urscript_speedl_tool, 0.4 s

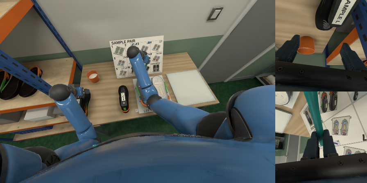R 77 543 587, 46 74 49, -80 12 59, 14. L -382 558 314, -21 85 48, -97 -13 -20, 94. Base. Head -10 60. Camera 702, 0 87 50, 100 0 0

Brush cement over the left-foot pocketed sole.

speedl(in_tool([-0.001, -0.033, 0.046, 0.09, 0.08, 0.09]), a=5) # right
rq_move(254) # right
speedl(in_tool([0.000, 0.000, 0.000, 0.00, 0.00, 0.00]), a=5) # left
rq_move(0) # left
set_base([0.000, 0.000, 0.000])
set_head([0.00, 0.00])
